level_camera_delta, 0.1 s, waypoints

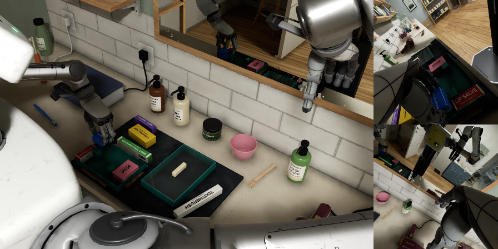R 270 443 628, 0 100 0, 68 0 73, 104, tips 9 -10 133, 25 112 135, 7 113 135, -11 113 131. L -284 881 967, 0 100 0, -78 0 62, 44, tips 13 -17 134, 26 -78 136, 7 -78 135, -11 -47 60. Base. Camera 963, 1 65 76, 100 -1 0

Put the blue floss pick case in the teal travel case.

R500500500500500500500 L501508500500499500486t499485498i499507499m500508498r500500500 B501499500
